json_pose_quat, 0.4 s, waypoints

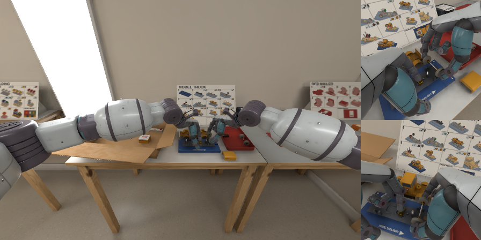R 832 -165 71, 0 44 -90, 100 0 0, 42, tips 21 15 151, 21 100 150, 8 55 84. L 796 -95 59, -20 -37 -91, -95 30 9, 34, tips 22 -21 153, 21 -95 154, 9 -54 93. Base. Head 0 28. Camera 265 0 469, 88 0 -47, 0 -100 0
{"right": {"position": [0.832, -0.165, 0.071], "rotation": [0.158, -0.689, -0.689, -0.161], "gripper": 0.042, "thumb": [0.021, 0.015, 0.151], "index": [0.021, 0.100, 0.150], "middle": [0.008, 0.055, 0.084]}, "left": {"position": [0.796, -0.095, 0.059], "rotation": [0.197, 0.586, -0.781, 0.092], "gripper": 0.034, "thumb": [0.022, -0.021, 0.153], "index": [0.021, -0.095, 0.154], "middle": [0.009, -0.054, 0.093]}, "base": [0.000, 0.000, 0.000], "head": [-0.001, 0.488]}

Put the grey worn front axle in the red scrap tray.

{"right": {"position": [0.861, -0.241, 0.080], "rotation": [0.157, -0.692, -0.686, -0.160], "gripper": 0.038, "thumb": [0.021, 0.018, 0.151], "index": [0.021, 0.097, 0.150], "middle": [0.008, 0.054, 0.085]}, "left": {"position": [0.796, -0.095, 0.054], "rotation": [0.200, 0.587, -0.780, 0.086], "gripper": 0.035, "index": [0.020, -0.098, 0.155], "middle": [0.009, -0.054, 0.092]}}
